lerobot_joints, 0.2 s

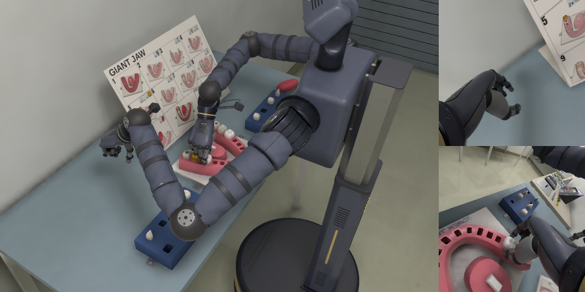R joints 81 4 -94 100 88 -51 -13, 342 176 72, 0 0 -100, -27 96 0, 16, tips 15 24 124, 15 66 126, 7 45 63, -10 42 56, -22 42 51. L joints 37 61 -26 111 53 -80 32, 545 354 127, 0 0 -100, -100 -1 0, 20, tips 15 -22 124, 15 -71 125, 7 -43 74, -10 -40 66, -21 -39 60. Torso joints 659. Base. Camera -178 998 1020, 37 -64 -68, -86 -50 1
{"right_j1.pos": 81.0, "right_j2.pos": 4.5, "right_j3.pos": -93.9, "right_j4.pos": 99.6, "right_j5.pos": 88.3, "right_j6.pos": -50.6, "right_j7.pos": -13.2, "right_grip.pos": 17, "right_thumb_x.pos": 14.6, "right_thumb_y.pos": 24.1, "right_thumb_z.pos": 124.4, "right_index_x.pos": 15.3, "right_index_y.pos": 65.8, "right_index_z.pos": 126.1, "right_middle_x.pos": 6.7, "right_middle_y.pos": 45.2, "right_middle_z.pos": 62.7, "right_ring_x.pos": -10.1, "right_ring_y.pos": 42.0, "right_ring_z.pos": 56.0, "right_little_x.pos": -21.9, "right_little_y.pos": 41.6, "right_little_z.pos": 50.7, "left_j1.pos": 37.1, "left_j2.pos": 61.2, "left_j3.pos": -25.9, "left_j4.pos": 110.9, "left_j5.pos": 52.9, "left_j6.pos": -79.6, "left_j7.pos": 31.9, "left_grip.pos": 21, "left_thumb_x.pos": 15.1, "left_thumb_y.pos": -22.1, "left_thumb_z.pos": 123.9, "left_index_x.pos": 14.9, "left_index_y.pos": -71.4, "left_index_z.pos": 125.1, "left_middle_x.pos": 6.5, "left_middle_y.pos": -43.4, "left_middle_z.pos": 74.2, "left_ring_x.pos": -9.8, "left_ring_y.pos": -40.1, "left_ring_z.pos": 65.8, "left_little_x.pos": -21.5, "left_little_y.pos": -38.9, "left_little_z.pos": 59.7, "t1.pos": 658.5, "forward.pos": 0.0, "left.pos": 0.0, "turn_left.pos": 0.0}

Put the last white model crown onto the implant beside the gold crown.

{"right_j1.pos": 81.0, "right_j2.pos": 4.4, "right_j3.pos": -93.7, "right_j4.pos": 99.3, "right_j5.pos": 88.9, "right_j6.pos": -50.8, "right_j7.pos": -14.1, "right_grip.pos": 20, "right_thumb_x.pos": 14.6, "right_thumb_y.pos": 21.4, "right_thumb_z.pos": 124.4, "right_index_x.pos": 15.2, "right_index_y.pos": 67.3, "right_index_z.pos": 126.0, "right_middle_x.pos": 6.7, "right_middle_y.pos": 45.2, "right_middle_z.pos": 62.6, "right_ring_x.pos": -10.5, "right_ring_y.pos": 41.5, "right_ring_z.pos": 56.7, "right_little_x.pos": -21.3, "right_little_y.pos": 41.1, "right_little_z.pos": 50.9, "left_j1.pos": 37.1, "left_j2.pos": 61.2, "left_j3.pos": -25.9, "left_j4.pos": 110.8, "left_j5.pos": 52.9, "left_j6.pos": -79.6, "left_j7.pos": 31.9, "left_grip.pos": 21, "left_thumb_x.pos": 15.2, "left_thumb_y.pos": -21.9, "left_thumb_z.pos": 123.9, "left_index_x.pos": 14.7, "left_index_y.pos": -71.5, "left_index_z.pos": 125.0, "left_middle_x.pos": 5.7, "left_middle_y.pos": -43.8, "left_middle_z.pos": 74.7, "left_ring_x.pos": -9.8, "left_ring_y.pos": -40.1, "left_ring_z.pos": 65.8, "left_little_x.pos": -20.9, "left_little_y.pos": -38.7, "left_little_z.pos": 59.3, "t1.pos": 658.5, "forward.pos": 0.0, "left.pos": 0.0, "turn_left.pos": 0.0}
